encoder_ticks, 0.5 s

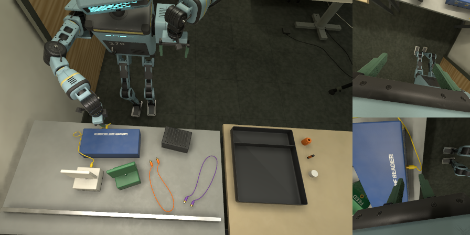R joints 129 8 -117 62 -64 76 -57, 608 -66 141, 0 1 -100, -97 -24 0, 36. L joints 21 135 35 108 142 -96 38, 351 304 434, 0 0 -100, 0 -100 0, 110. Torso joints 425. Base. Camera 1085 305 1234, -44 3 -90, -4 100 5
3520,2136,719,2749,1317,2912,1402,36,2287,3585,2443,3280,3660,953,2475,110,425,0,0,2048

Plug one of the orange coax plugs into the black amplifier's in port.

3519,2134,719,2746,1317,2913,1402,36,2287,3583,2442,3279,3659,952,2473,110,425,32,65,2048
